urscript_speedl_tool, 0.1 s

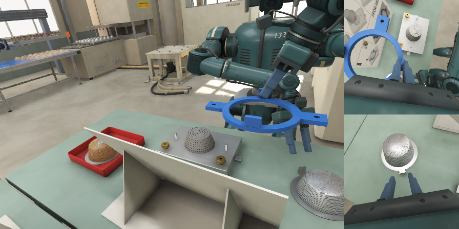R 345 409 485, 3 82 -58, -100 0 -4, 35. L 206 190 446, -37 90 21, 51 1 86, 7. Base. Camera 478, -5 45 89, 99 11 0

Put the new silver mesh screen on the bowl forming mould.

speedl(in_tool([-0.034, 0.001, 0.076, 0.00, 0.00, 0.00]), a=5) # right
rq_move(175) # right
speedl(in_tool([0.000, 0.000, 0.000, 0.00, 0.00, 0.00]), a=5) # left
rq_move(255) # left
set_base([0.000, 0.000, 0.00])
